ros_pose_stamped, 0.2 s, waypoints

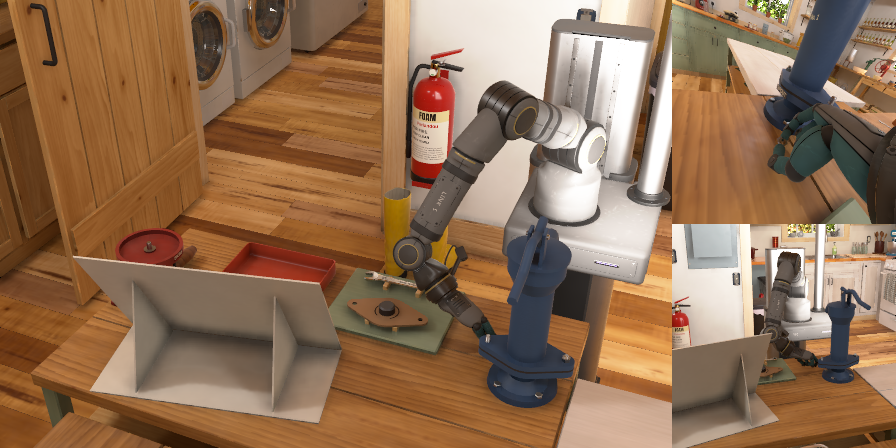R 435 -57 17, -23 43 -87, 70 69 16, 2, tips 16 29 90, 17 49 91, 6 38 53. Base. Camera 1649 198 1035, -77 -36 -53, -41 91 -2
pose: {position: {x: 0.4350, y: -0.0569, z: 0.0168}, orientation: {x: -0.356, y: -0.900, z: -0.162, w: 0.191}}
gripper: {position: 0.0019}
thumb: {thumb_x: 0.0162, thumb_y: 0.0288, thumb_z: 0.0896}
index: {index_x: 0.0167, index_y: 0.0488, index_z: 0.0913}
middle: {middle_x: 0.0057, middle_y: 0.0378, middle_z: 0.0528}
base: {forward: 0.0000, left: 0.0000, turn_left: 0.000}

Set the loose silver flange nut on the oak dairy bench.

pose: {position: {x: 0.4335, y: -0.0553, z: -0.0028}, orientation: {x: -0.369, y: -0.897, z: -0.157, w: 0.187}}
gripper: {position: 0.0000}
thumb: {thumb_x: 0.0162, thumb_y: 0.0328, thumb_z: 0.0875}
index: {index_x: 0.0167, index_y: 0.0443, index_z: 0.0888}
middle: {middle_x: 0.0058, middle_y: 0.0378, middle_z: 0.0527}
base: {forward: 0.0003, left: -0.0002, turn_left: -0.001}
